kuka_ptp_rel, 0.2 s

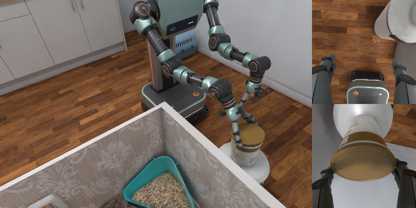R joints 40 -5 62 5 -63 -106, 761 -157 558, 62 17 -76, -29 96 -3, 126, tips 0 -76 145, 12 73 146, -12 72 146. L joints 43 -19 54 -14 -99 101, 609 64 510, 0 0 -100, 0 -100 0, 126, tips 0 75 145, 12 -74 147, -12 -74 147. Torso joints 380. Camera 1055 -756 1277, -65 36 -66, 55 83 -9

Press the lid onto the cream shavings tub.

R: PTP_REL {A1 1.84, A2 -0.14, A3 -2.60, A4 -0.74, A5 -1.26, A6 0.40}
R: GRIP(115.9)
